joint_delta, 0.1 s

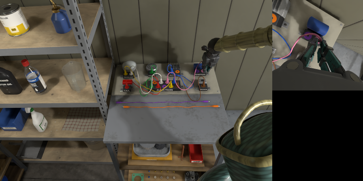R joints 137 20 19 93 -49 -37 37, 883 -251 905, 32 -3 -95, -5 -100 1, 11. Torso joints 509. Base. Camera -71 274 1845, 68 -5 -73, -17 -98 -9

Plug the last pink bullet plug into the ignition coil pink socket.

R495496502497503497500490 B500500500
